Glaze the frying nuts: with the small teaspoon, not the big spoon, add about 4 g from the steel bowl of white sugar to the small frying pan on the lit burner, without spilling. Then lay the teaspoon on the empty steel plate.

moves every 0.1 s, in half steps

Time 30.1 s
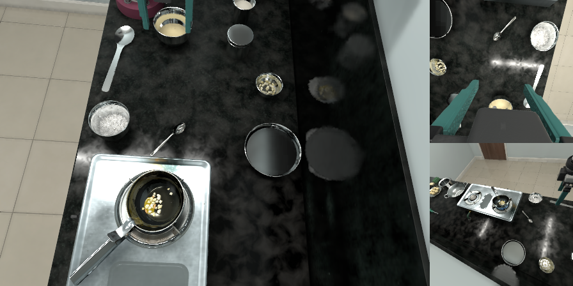C567 R487636375500600500400500504080

R500500500500500500460
R500512492502504499460
R497530482505512497460
R495558466509520496461
R496586452513528495500
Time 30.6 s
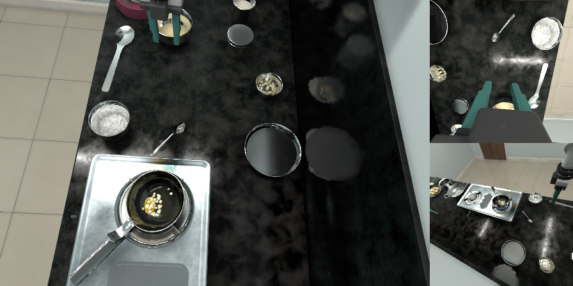C567 R487644370502600505401502514027

R496604443515530494500
R495610441514530492500
R495610441511530493500
R495610441509530494500
R497612439506530492500
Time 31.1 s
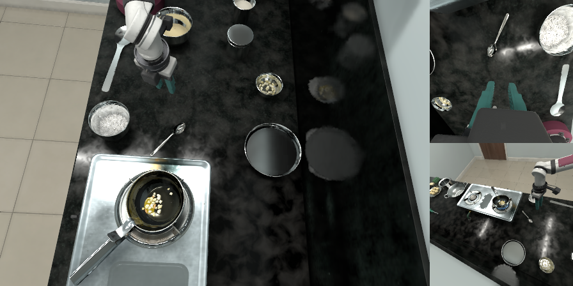C567 R485672355510598516408503540024

R497612439502530491500
R496612437499532490500
R495612435497536490500
R497596441496532491500
R498570453494528491500
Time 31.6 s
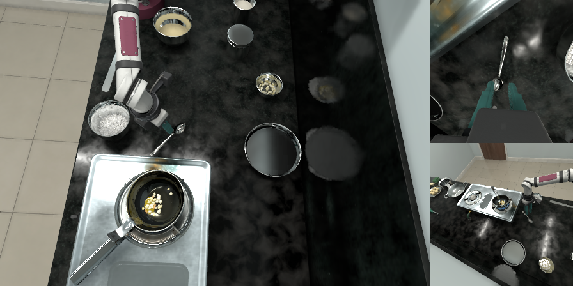C567 R484699341522597513423509563024

R500542469494518493500
R500518484
R500504494498502499500
hold
hold
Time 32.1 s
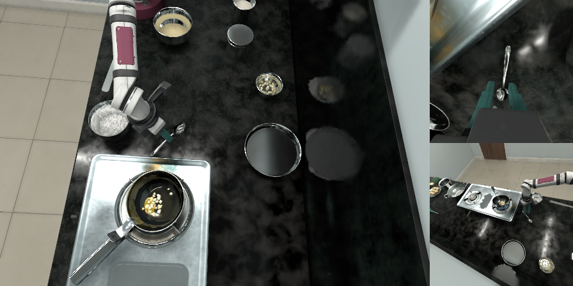C567 R484702338525596510427512568024

hold
R498520499500500500489
R498542499
R498546499
R498538501
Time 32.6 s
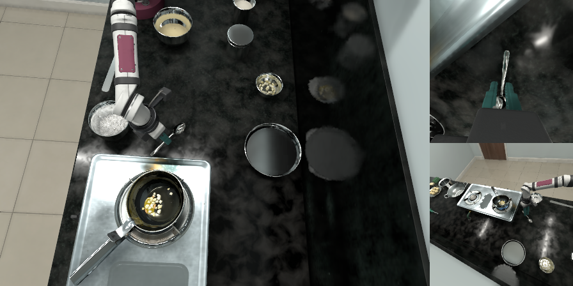C567 R484709338525596510427512567013

R500528500
R500518500
R499508498
hold
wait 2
R500500500500500500487
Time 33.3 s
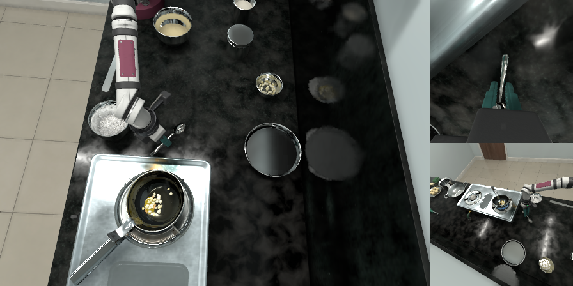C567 R484713338525596510427512568013

hold
hold
hold
hold
hold
R498476501500502500500
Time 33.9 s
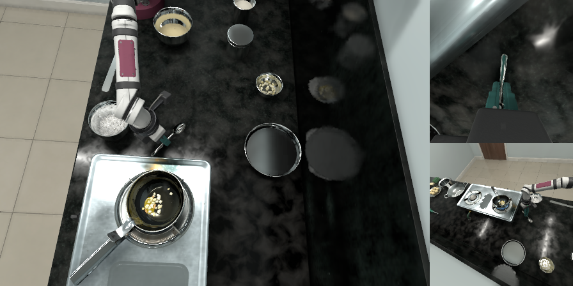C567 R484712338525596510427512568005

R490450503498504501500
R471418508497512505500
R447400512498522509500
R420398519498540517500
R399414524500556525500
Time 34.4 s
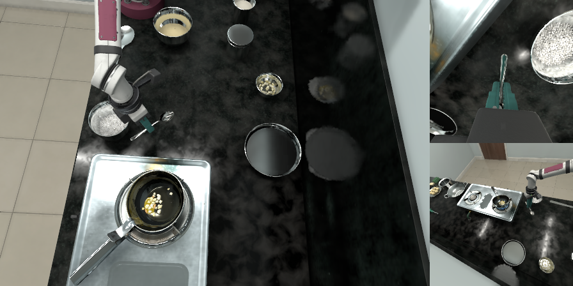C567 R471691340519598501443510581006

R383434528499566527500
R373452529495570528500
R370472532493574529500
R376488530492574527500
R403502523491562521500
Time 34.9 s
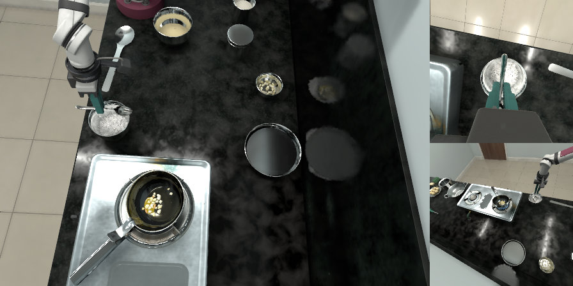C567 R441682348495599491499509600006

R436508515491544515500
R469508506496524509500
R488504501
hold
hold
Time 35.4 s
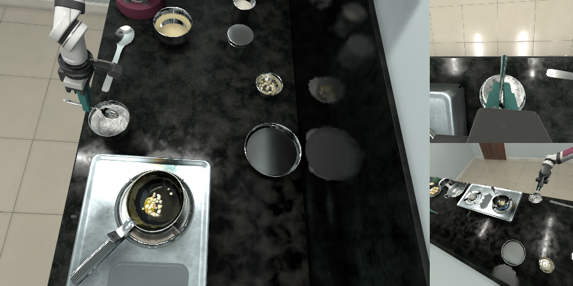C567 R435684349488599490513512598006

R494500502503500510500
R490502501506500521500
R488506501511500534500
R486508502514500544500
R485508500513500550500
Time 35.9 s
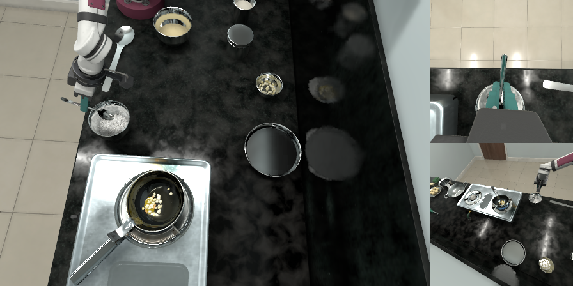C567 R432685349467594497511507599006

R489510499512500553500
R494516500512500553500
R498522499511500551500
R503526497510500545500
R510530497506500540500
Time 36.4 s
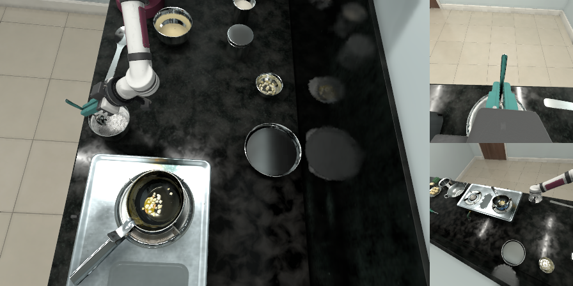C567 R431690349428569506510501600006

R514530498504500530500
R516528500501500520500
R516522498501500502500
R516520498498500486500
R514516498497500474500
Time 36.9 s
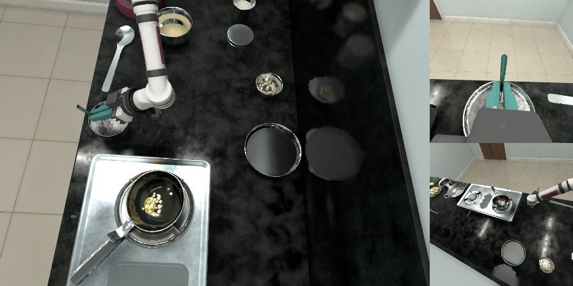C567 R435695348423563506510501600006

R512514499498500468500
R510514499497500466500
R510512499497500466500
R512508499497500466500
R516504498497500466500
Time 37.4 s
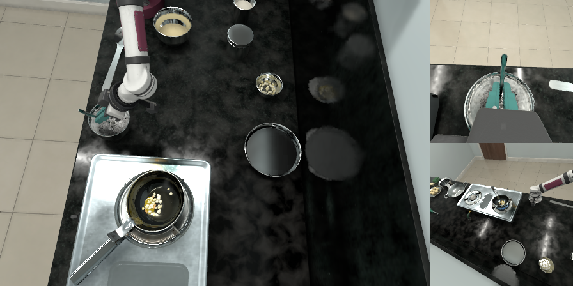C567 R438699348444583505510501600006

R512498499496500468500
R506494498497500472500
R498484501499500482500
R490476501
R490474503499500498500
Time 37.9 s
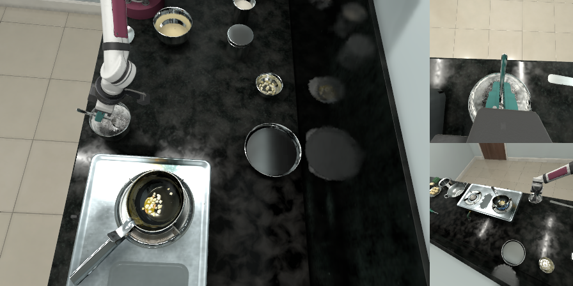C567 R438695348461592503510501600006

R492474502499502496500
R493482504498506486500
R491490504498510476500
R491496506497512472500
R493498506496512470500
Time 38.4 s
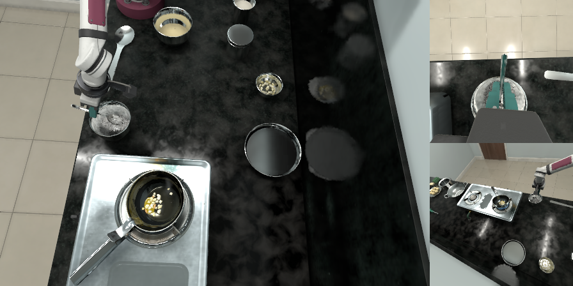C567 R436692349477597503517501599006

R495498505494512470500
R496500507494514470500
R496498507494514470500
R498500507492514471500
R498500507492514471500
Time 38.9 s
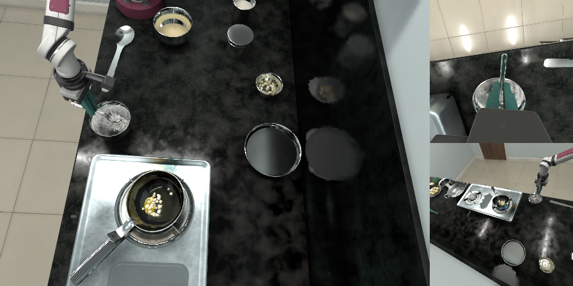C567 R435692351503600498529501596006

R500500508492516471500
R502498508491516471500
R502498508491514471500
R502498506489514472500
R502498506489516474500
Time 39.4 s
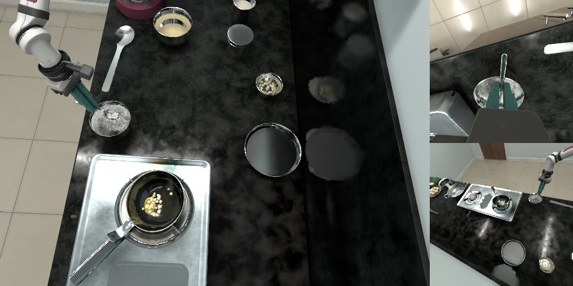C567 R436692353527596487541500591006

R503498505491514480500
R503498503494510485500
R501498502496504491500
hold
hold
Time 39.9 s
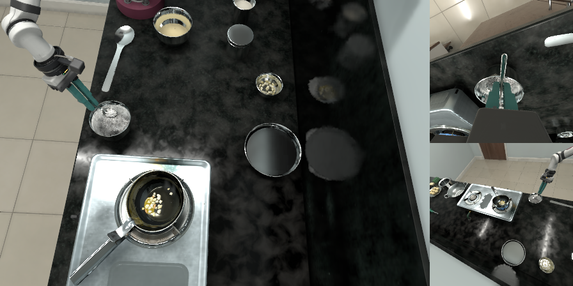C567 R436691353535592482547500588006

hold
hold
hold
R508486490500504500500
R517472479498510501500
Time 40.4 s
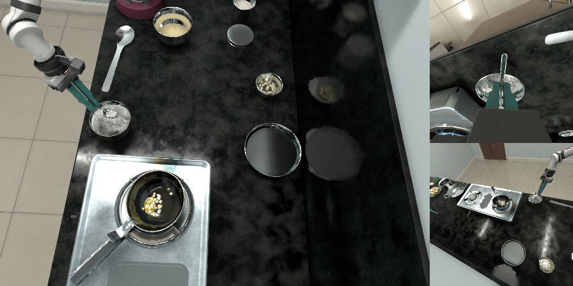C567 R436690353535592481548500588006

R526456466498516499500
R534448454496518499500
R541446444496522499500
R544450439495522497500
R547460436493524498500
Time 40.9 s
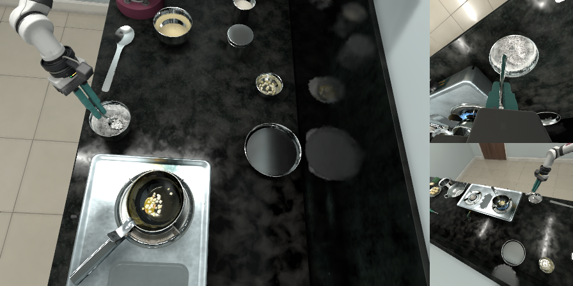C567 R446677339531591473563502578006

R549468434493524498500
R550472431493522498500
R550474429493522498500
R551480427493522498500
R553484424493522498500
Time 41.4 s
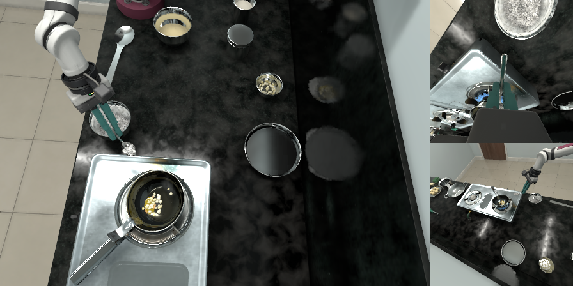C567 R459671322526590464577504564006

R552490422493520498500
R550494423492518500500
R542494425480502509500
R532490425467484523500
R523488430461474531500
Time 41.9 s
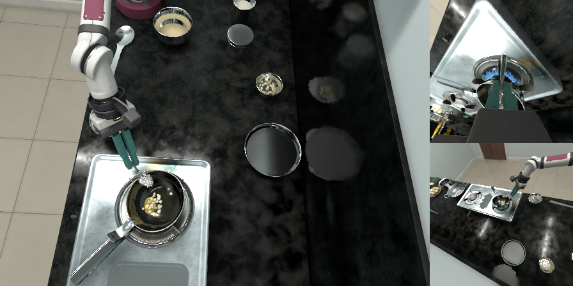C567 R470668303517585450577520561006

R520488435461474533500
R513494445463472534500
R509500454464472536500
R499504465467472540500
R495504474469472541500
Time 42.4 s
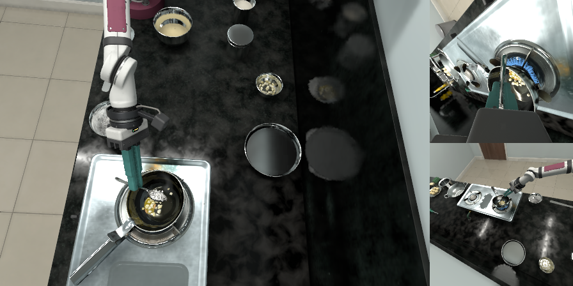C567 R473668291507570429549559564006

R491504482471470541500
R492504484471470541500
R492502486471470539500
R496500485473470538500
R496500485472470536500
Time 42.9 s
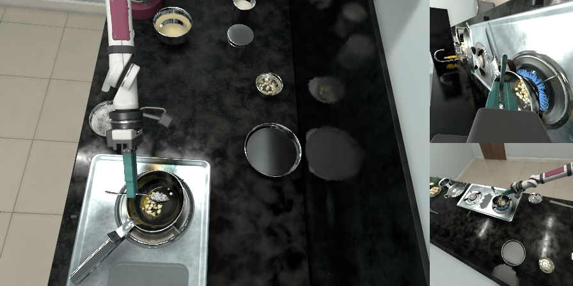C567 R471668287507553415507584553006

R498500486470470537500
R501500487468470535500
R505498488467470533500
R505498488467470531500
R506496490465470532500
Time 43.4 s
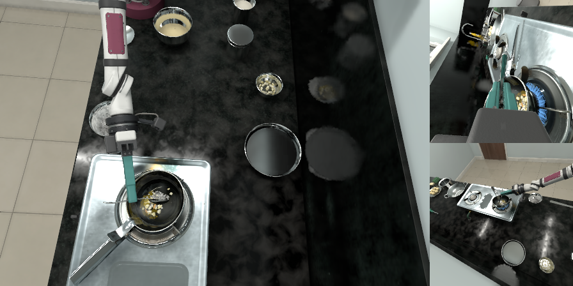C567 R472668284518531406469592524006

R507494494462470530500
R507492496462472529500
R506492498469478523500
R506492498477484516500
hold
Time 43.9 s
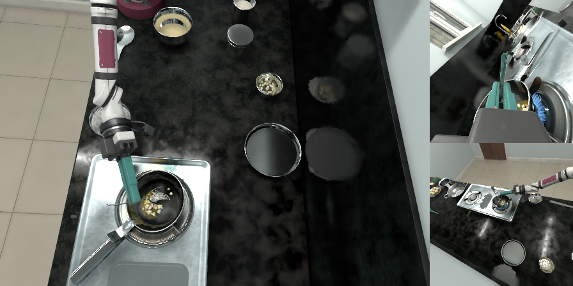C567 R473666283532511406449586493006

hold
R500500500500500500500
hold
hold
hold
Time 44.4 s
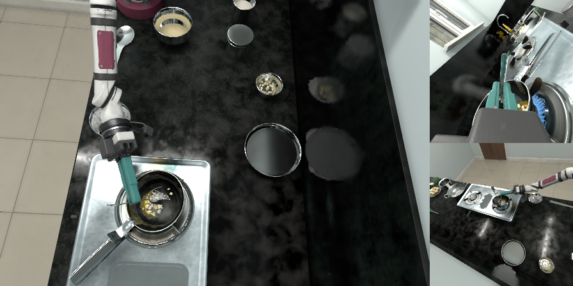C567 R473666283532511406449586492006

hold
hold
hold
hold
hold
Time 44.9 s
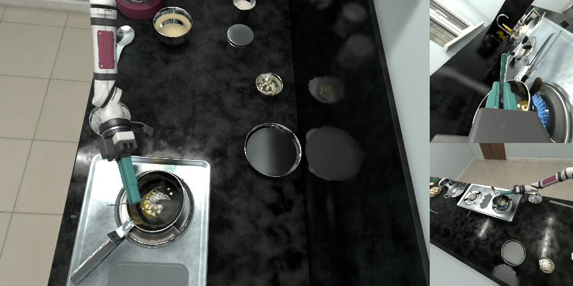C567 R473666283532511406449586492006

hold
hold
hold
hold
hold
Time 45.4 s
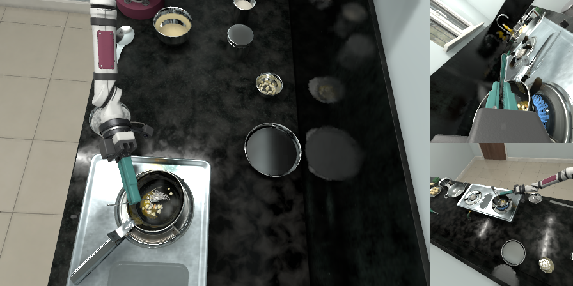C567 R473666283532511406449586492006

hold
hold
hold
hold
hold
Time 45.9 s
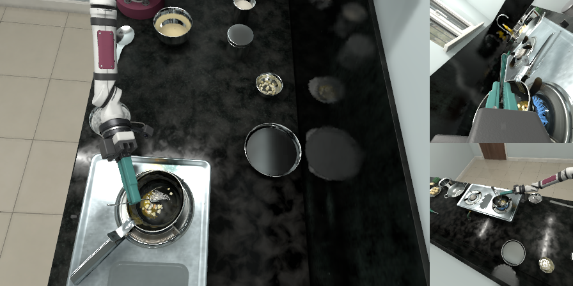C567 R473666283532511406449586492006

hold
hold
hold
hold
hold
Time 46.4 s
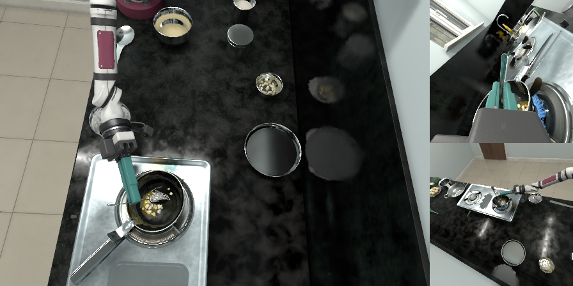C567 R473666283532511406449586492006

hold
hold
hold
hold
hold
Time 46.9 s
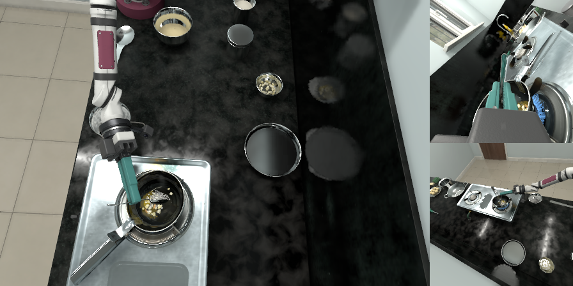C567 R473666283532511406449586492006

hold
hold
hold
hold
hold
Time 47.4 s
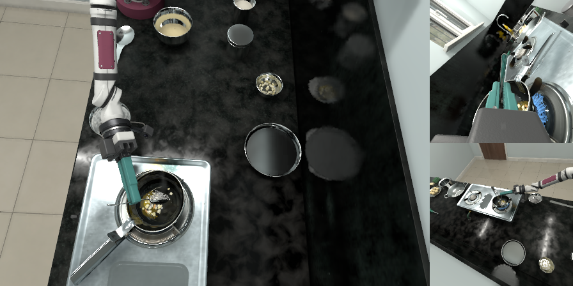C567 R473666283532511406449586492006

hold
hold
R502478501498500501500
R505452503494500500500
R517422508494498500500
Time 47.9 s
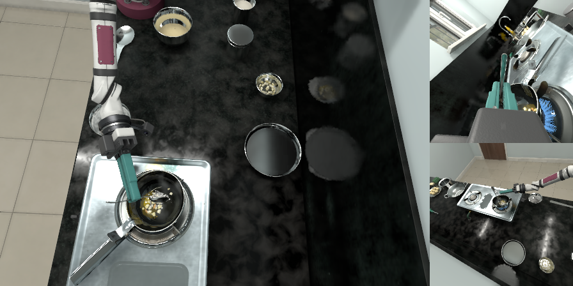C567 R474660284532508406449585490006

R531402517494496500500
R555412529503496497500
R577440542517498494500
R594480552530502490500
R602512558541504489500
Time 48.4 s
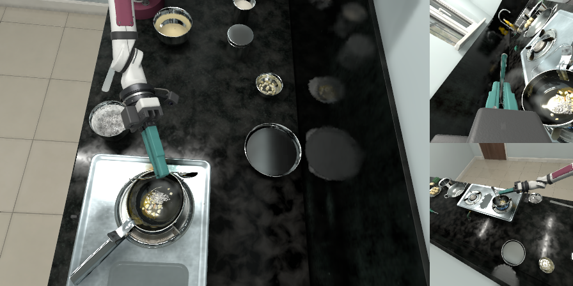C567 R491645293533518407453589501006

R602538558546504492500
R600552559546504492500
R596562558542504495500
R596566558538502496500
R593570556539502498500
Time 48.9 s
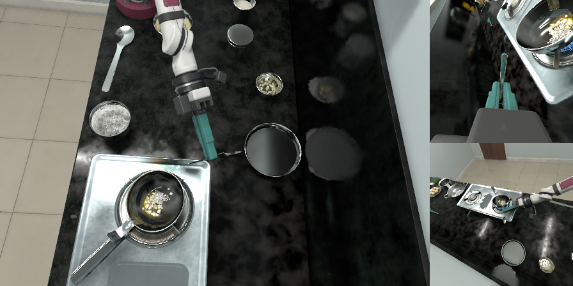C567 R516659307531549419458584535006

R591574557537502499500
R590574559535502499500
R590578559533502500500
R589578557533504500500
R586578554533504500500
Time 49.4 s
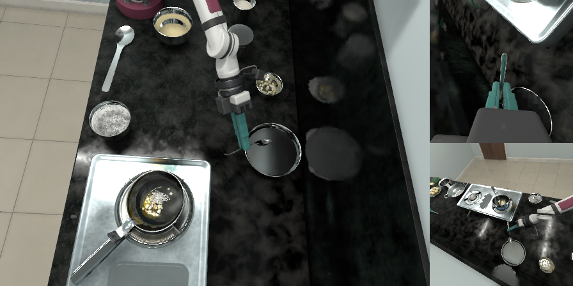C567 R538678321529571436460570560006

R584576553532506498500
R582576553532508498500
R577570550530510496500
R569562544530510494500
R550544533523510492500
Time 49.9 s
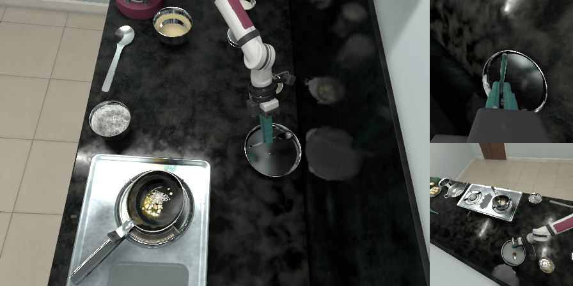C567 R557696334526586456467551580006

R532526521515508494500
R515512509
hold
hold
R499498498
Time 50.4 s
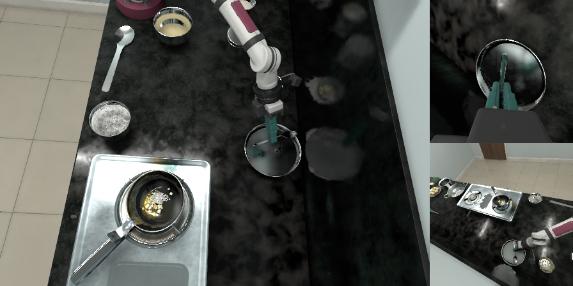C567 R560698336527587458470548582006

hold
hold
hold
hold
hold
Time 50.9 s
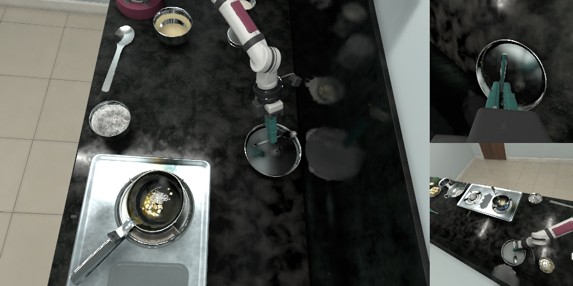C567 R560698336527587458470548582006

hold
hold
hold
hold
hold
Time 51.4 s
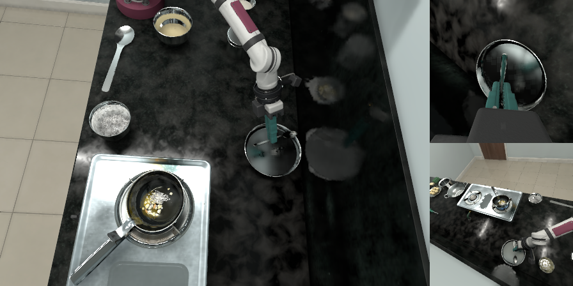C567 R560698336527587458470548582006

hold
hold
hold
hold
hold
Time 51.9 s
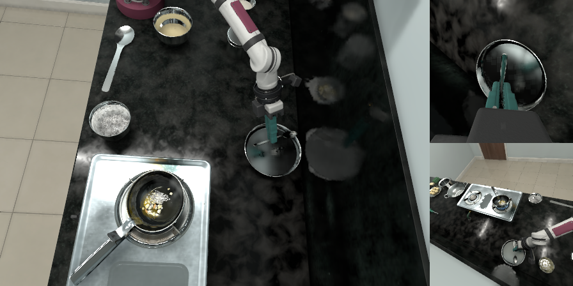C567 R560698336527587458470548582006

hold
hold
hold
R500522500
R501544498
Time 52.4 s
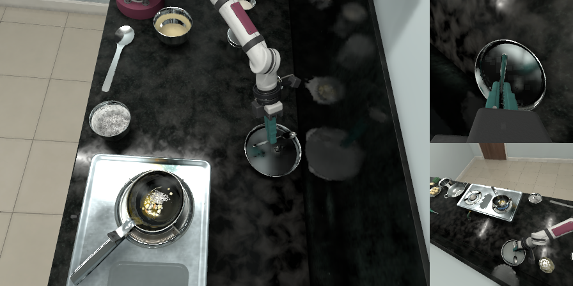C567 R560699336526587458470548582006

R501552498
R500542500499500498500
R500530500
R500520500
R500512500
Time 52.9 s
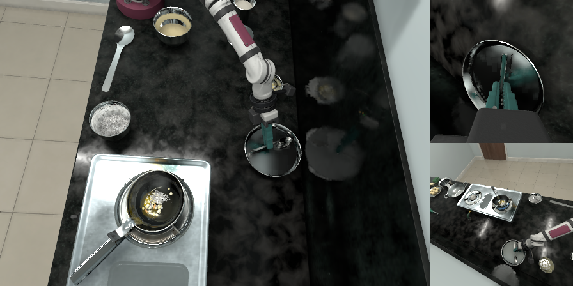C567 R560709335527587458471549582006

hold
R500502500
hold
hold
R500500500500500500510
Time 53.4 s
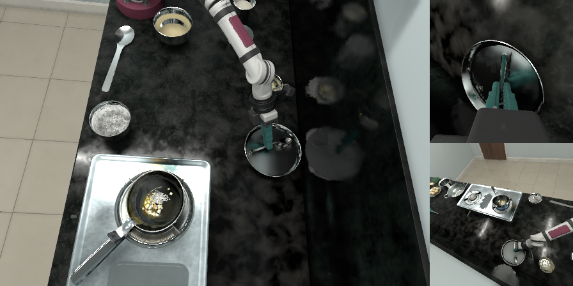C567 R560710335527587458471549582006

R500500500500500500508
hold
hold
hold
hold
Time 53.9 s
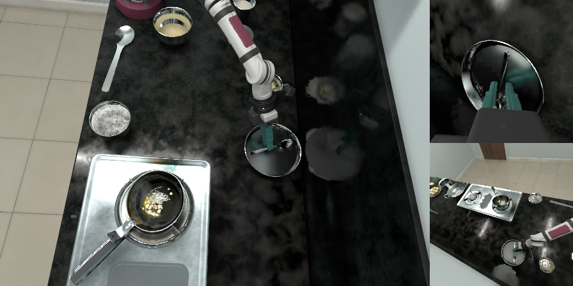C567 R560710335527587458471549582014

R499492502
R496476507
R488456516500500500510
R478436526
R472420536501500502536
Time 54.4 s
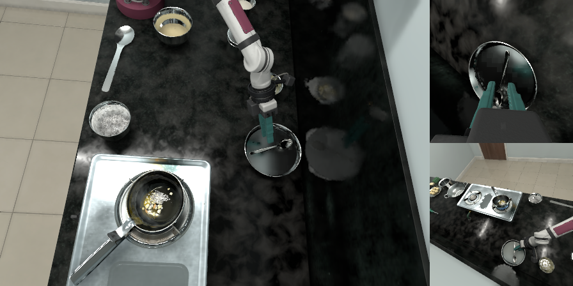C567 R557700339528586458471549582029

R468410543502500501500
R469416541502500501540
R474430534502500501530
R483454523
hold
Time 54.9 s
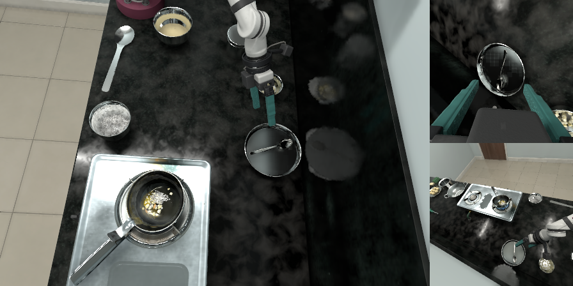C567 R551683347527587458471549582080

R497496503
hold
hold
hold
hold
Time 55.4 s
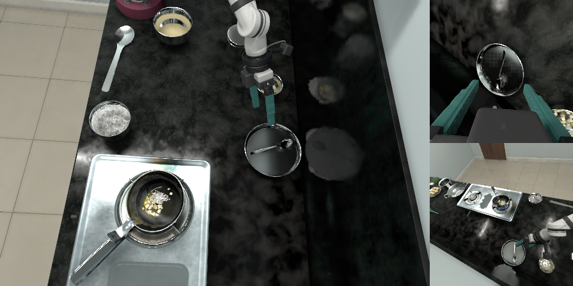C567 R551683348527587459470548582080

hold
hold
hold
hold
hold
